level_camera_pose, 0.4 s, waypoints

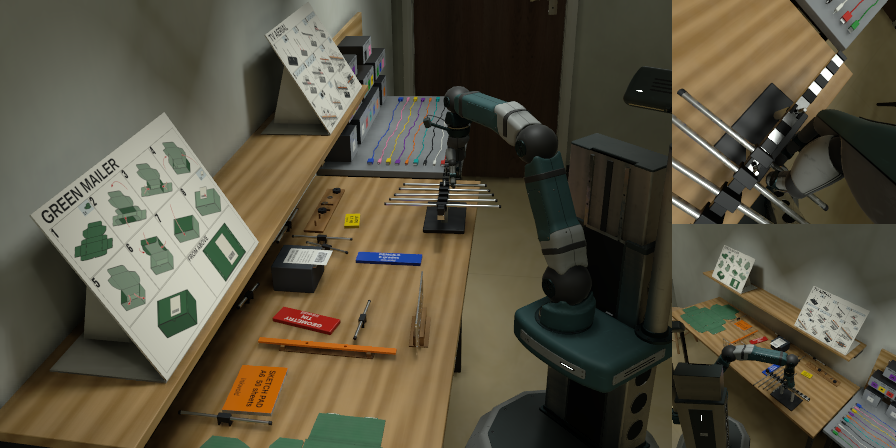R 280 889 1975, -12 77 -63, 20 64 75, 4, tips 15 33 125, 16 60 126, 7 45 63. Base. Camera 1025, -3 45 89, 100 7 0
R570722744488577437520564575004t500500500i500500500m500500500 B500500500

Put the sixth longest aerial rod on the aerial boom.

R570715745484577438524564573003m500496507
